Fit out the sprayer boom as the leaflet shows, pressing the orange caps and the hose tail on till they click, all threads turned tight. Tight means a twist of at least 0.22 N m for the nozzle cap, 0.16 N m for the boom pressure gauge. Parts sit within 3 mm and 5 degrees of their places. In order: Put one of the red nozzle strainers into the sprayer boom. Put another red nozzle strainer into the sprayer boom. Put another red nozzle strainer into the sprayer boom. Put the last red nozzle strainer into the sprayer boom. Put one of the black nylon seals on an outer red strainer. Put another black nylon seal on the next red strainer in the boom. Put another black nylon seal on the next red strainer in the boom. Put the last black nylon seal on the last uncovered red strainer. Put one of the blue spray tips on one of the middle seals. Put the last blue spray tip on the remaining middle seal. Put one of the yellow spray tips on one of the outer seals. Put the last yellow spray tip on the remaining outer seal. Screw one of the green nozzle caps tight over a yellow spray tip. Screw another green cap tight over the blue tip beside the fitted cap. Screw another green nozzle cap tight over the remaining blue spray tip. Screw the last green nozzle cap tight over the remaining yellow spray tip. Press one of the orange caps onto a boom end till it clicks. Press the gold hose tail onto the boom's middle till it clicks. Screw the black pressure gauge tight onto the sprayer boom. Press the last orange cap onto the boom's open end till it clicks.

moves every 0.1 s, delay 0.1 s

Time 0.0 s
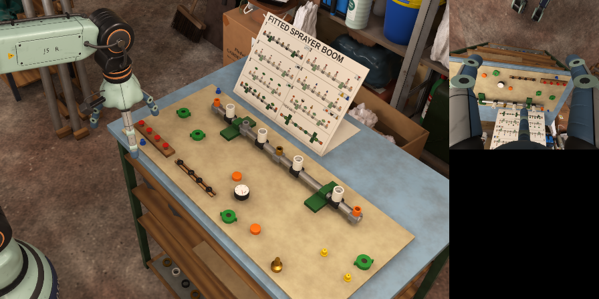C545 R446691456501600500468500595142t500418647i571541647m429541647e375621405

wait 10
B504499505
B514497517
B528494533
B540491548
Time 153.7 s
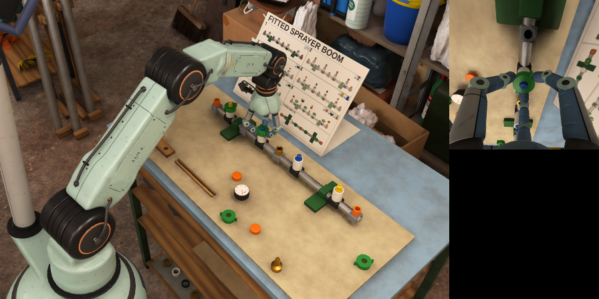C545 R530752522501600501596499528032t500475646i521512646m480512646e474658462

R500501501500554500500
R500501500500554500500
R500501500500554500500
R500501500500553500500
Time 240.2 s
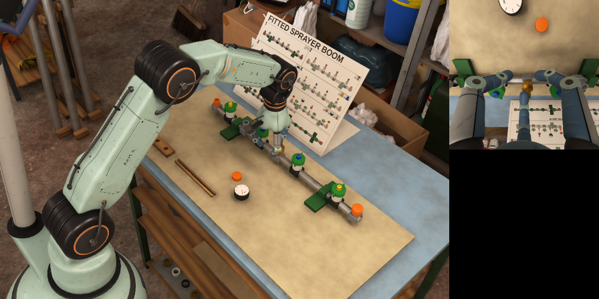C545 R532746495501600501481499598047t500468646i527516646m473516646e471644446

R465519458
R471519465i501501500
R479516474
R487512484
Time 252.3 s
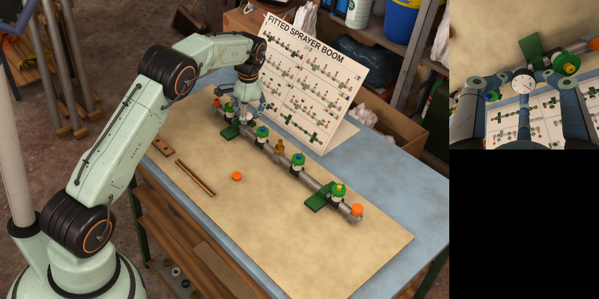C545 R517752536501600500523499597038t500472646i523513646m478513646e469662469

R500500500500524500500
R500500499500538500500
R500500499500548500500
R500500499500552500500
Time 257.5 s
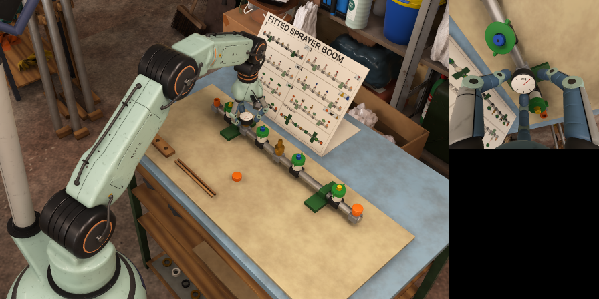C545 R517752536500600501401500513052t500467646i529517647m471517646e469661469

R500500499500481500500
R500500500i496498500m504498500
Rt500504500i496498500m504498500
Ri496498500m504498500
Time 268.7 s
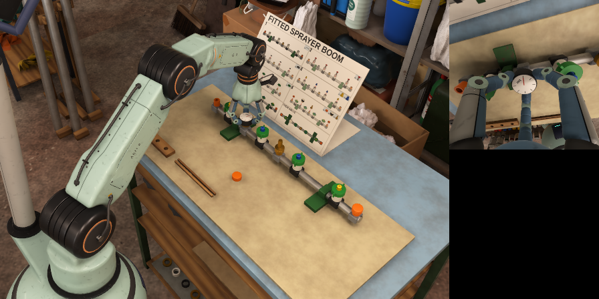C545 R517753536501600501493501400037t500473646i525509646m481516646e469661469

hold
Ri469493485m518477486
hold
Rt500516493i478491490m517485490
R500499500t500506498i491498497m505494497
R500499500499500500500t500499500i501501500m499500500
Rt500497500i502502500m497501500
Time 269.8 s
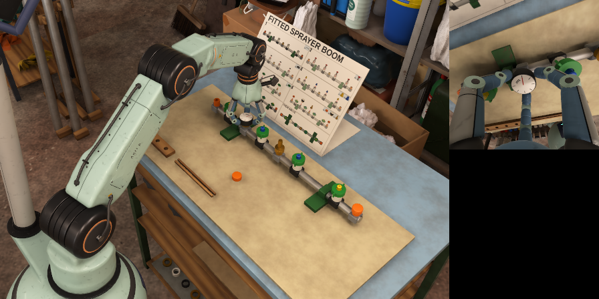C545 R517752536501600501489501401047t500467646i530512646m476519646e469661469

R500493500i499503500
R500486498
R498481489m499499500
R497481478500498500500t500504500i496498500m503497500
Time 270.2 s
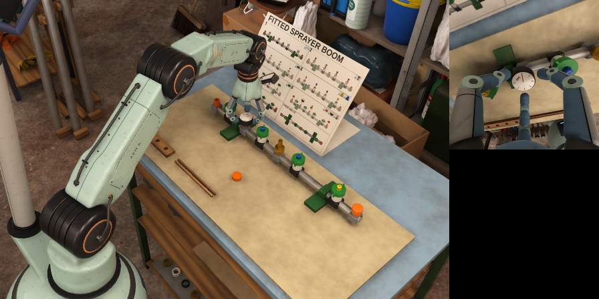C545 R517750535501600500489501401052t500466646i529517646m471518646e469660468

R495488468500488500500
R494498463500475500500t500504500
R494505462499462500500t500505499i494496498m506497499
R494508462499452500500t500500501i499500500m500500501
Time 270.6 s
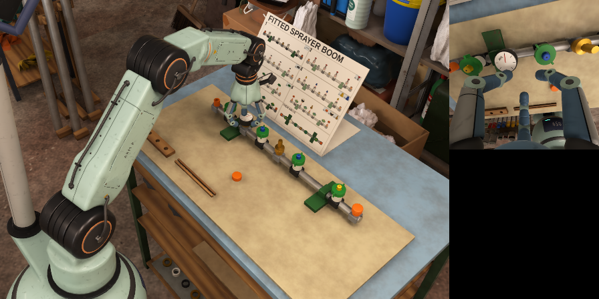C545 R515745523501600501508501400045t500470646i526515646m474515646e466649459

R494511463499448501500t500508498i490494497m509494497
R494513463500447501500t500499501i502501501m499501501
R494515465500446500500m498501501
R495517466500447500500t500496501
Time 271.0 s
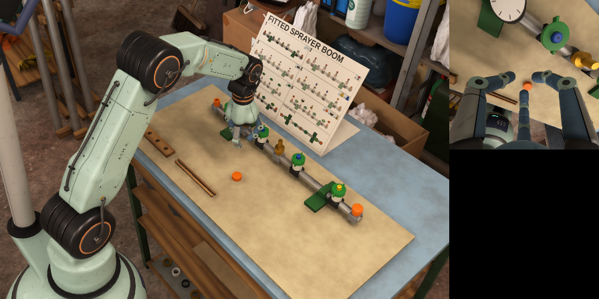C545 R513749506501600501574500433032t500475646i520511645m479512645e463642450

R495520469499447500500
R496520474499448500500
R497515484500457500500
R499509491500468500500
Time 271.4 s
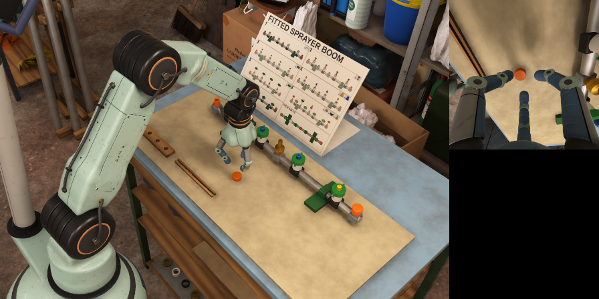C545 R511758493501600500600499506042t500471647i525514646m475514647e463639446

R499504497500482500500
hold
R500500500
hold
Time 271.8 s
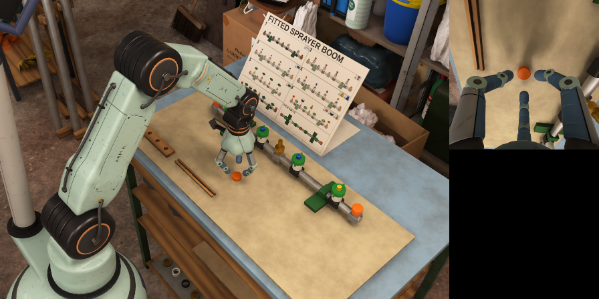C545 R510760491501600501593499536042t500471647i525514646m475514647e464639446

hold
R500505500
R500509500
R500511501
R500512501
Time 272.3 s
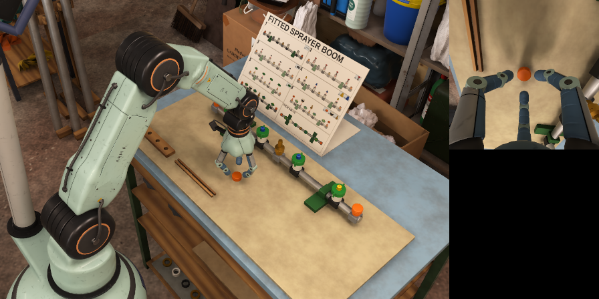C545 R510762491501600501593499536042t500471647i525514646m475514647e464640446

R499512500
R499511500t500505500i496498500m505497500
R500508500
R500505500t500505500i496498500m505497500
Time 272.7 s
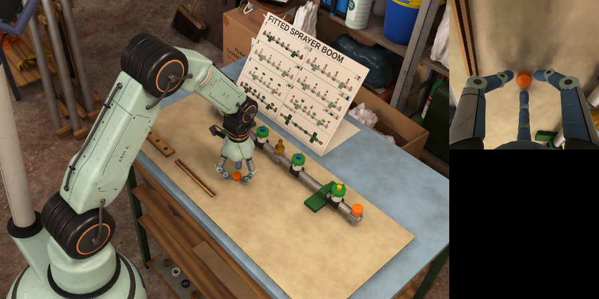C545 R510767491501600501593499536040t500472647i525514647m476514647e466642448

Rt500505500i496498500m505497500
R500501500t500505500i496498500m505497500
Rt500505500i496498500m505497500
Rt500501500i496497500m501499500
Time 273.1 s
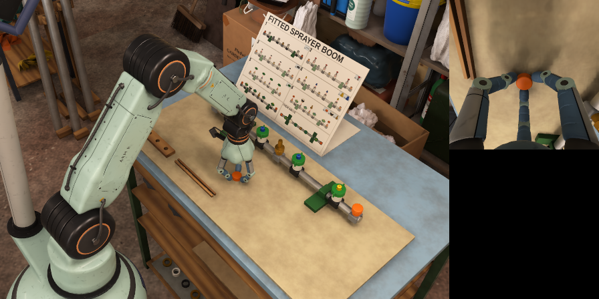C545 R510768491501600501593499536028t500479647i520511647m482511647e467643449

Rt500505498i494497498m507496497
Rt500510495i488493494m513493493
R500500500t500514493i484491490m518490489
R500494501m517490490
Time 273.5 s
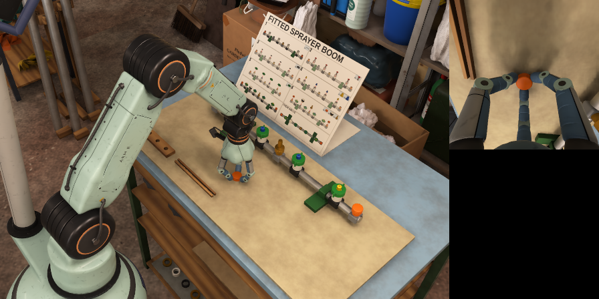C545 R510769491501600501593499536025t500480647i518510647m483510647e467643449

R499487504500499500500i485491492
R497481514500497500500m516490491
R495478526499496500500
R493476538499493500500
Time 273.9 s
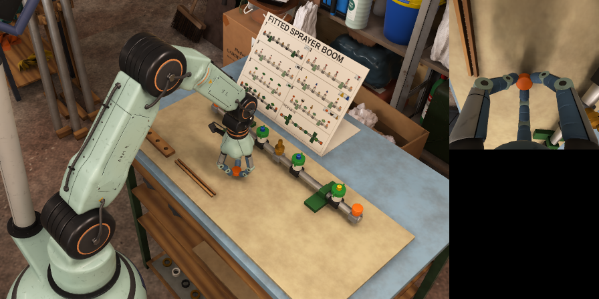C545 R509764494501600501593499537023t500481646i518510646m484510646e465641448

R491475546500491500500
R490477549501491500500
R490479550501491500500
R490480551500490501500
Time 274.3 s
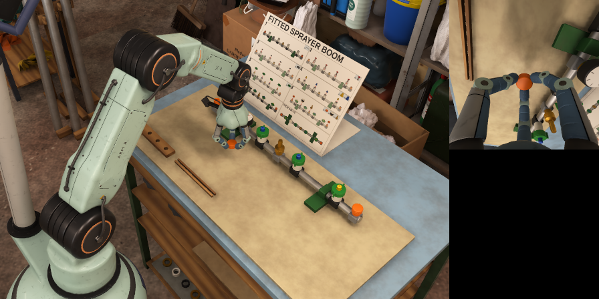C545 R506753512501600500588499548023t500481646i518510646m484510646e461643454

R490483552500490501500
R489485553500490500500
R489488554501490500500
R489492554501491500500
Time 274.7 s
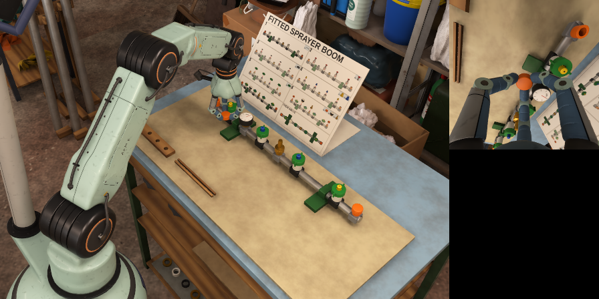C545 R501745535501600500580500561023t500481646i518510646m484510646e460651465

R489497553501491500500
R490503545501490500500m515489491
R492507536501490500500
R496507522501492499500
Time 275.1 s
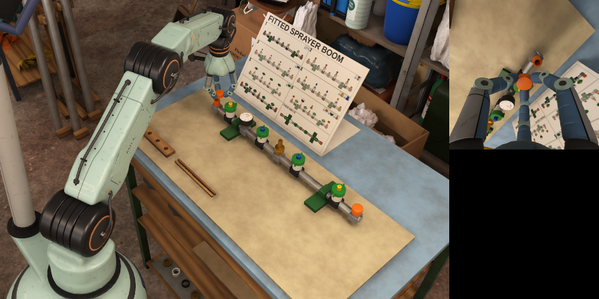C545 R496743557500600500570500572023t500481646i518510646m484510646e459667479

R498505511501494500500
R499502505
hold
hold
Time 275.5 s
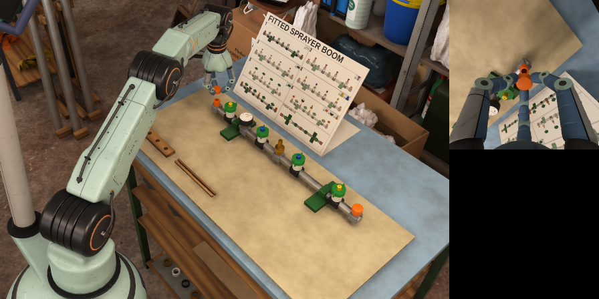C545 R494745563500600501563499577023t500480646i518510646m484509646e459675484

hold
R501505499
R500510499
R500512500
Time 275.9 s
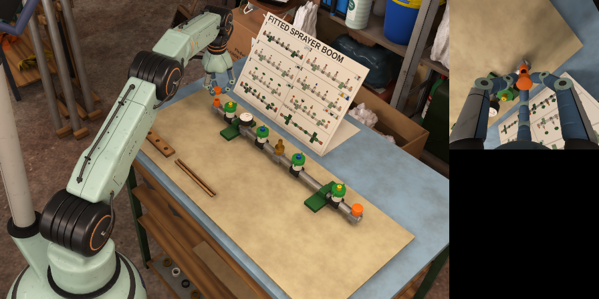C545 R494747563500600501563499577023t500480646i518510646m484509646e459675484

R499511500
R500511500
R500511500
R500512500
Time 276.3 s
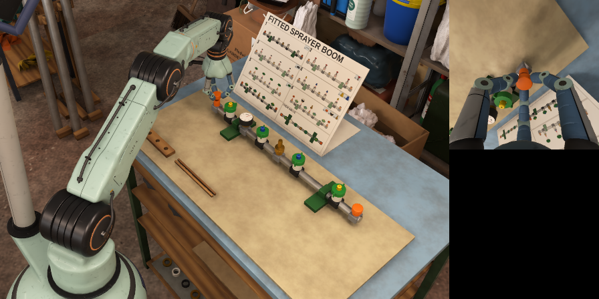C545 R494752563500600501563499577023t500480646i518510646m484509646e459676484

R500511500
R500508500
R500507500
R500504500
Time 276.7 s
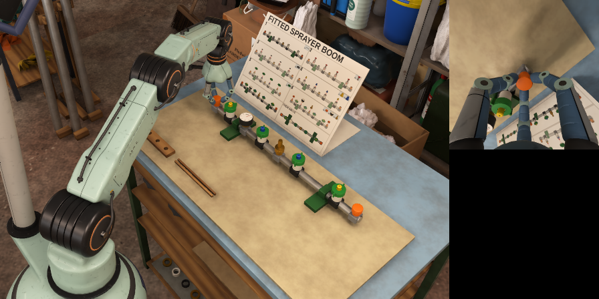C545 R494756563500600501563499577023t500481646i518510646m484509646e460677485

hold
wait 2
Rt500521489i474486483m525484483
Rt500531480i463479469m537477468
R500504500t500533478i461478466m539476465
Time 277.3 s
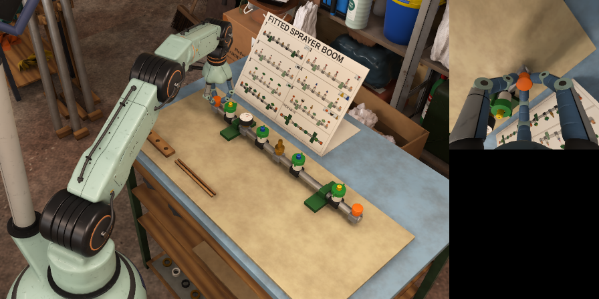C545 R494756563500600501563499577022t500481646i517510645m484509646e460677485

R500506500
R500508500i463478467
R500511500m539477465
R500513500499500500500
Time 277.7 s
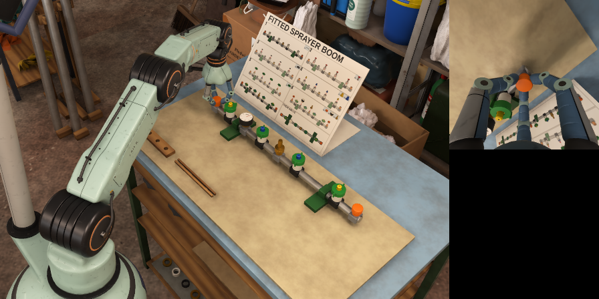C545 R494757563501600501563499577021t500482645i516510645m484509646e460677485

R500515501
R500516501
R500517500
hold
hold
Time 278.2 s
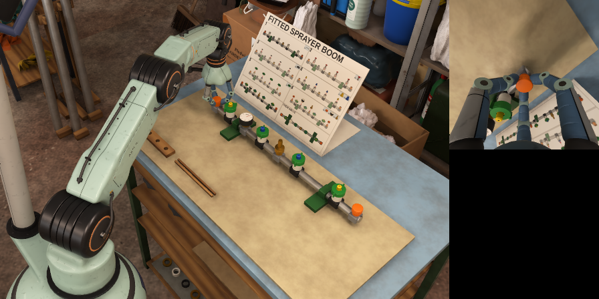C545 R494758563501600501563498577021t500482645i516510644m484508645e460678485

R500513501
R500509501
R500505500
R500502500
R500500500
